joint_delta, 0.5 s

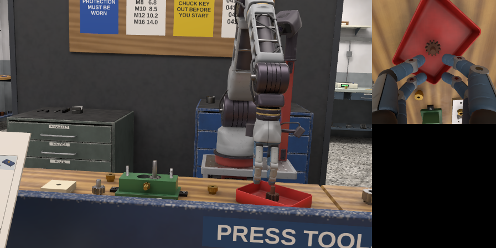R joints -5 22 111 0 46 8, 799 46 74, 1 0 -100, 100 -5 1, 27, tips 18 -22 146, 18 21 146, -18 21 146, -18 -22 146. Torso joints 356. Camera 1750 -81 363, -98 -8 -17, -9 100 3

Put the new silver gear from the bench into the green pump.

R632476468500555761499t500500500i500500500m500499500r500500500
